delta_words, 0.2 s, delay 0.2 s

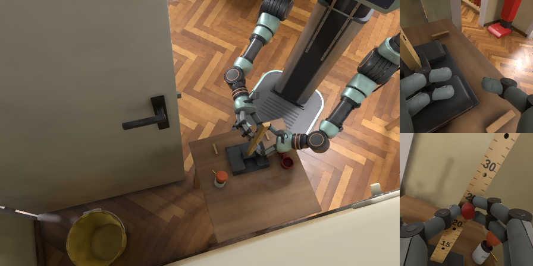R 207 958 380, 24 -3 -97, -84 -50 -19, 16, tips 0 -17 145, 12 17 147, -12 15 146. L 243 1106 418, -84 49 21, 26 3 97, 34, tips 0 27 130, 12 -26 130, -12 -23 127. Base. Camera 1141, 2 93 37, 100 -2 0

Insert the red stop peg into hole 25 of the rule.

R left 1 down 1 near 1 tipaway 0 open 8t500496500i500504500m500505500 L right 6 down 13 away 2 tipaway 1 tipright 1 open 5t500500500i500500500m500491507 B500500500
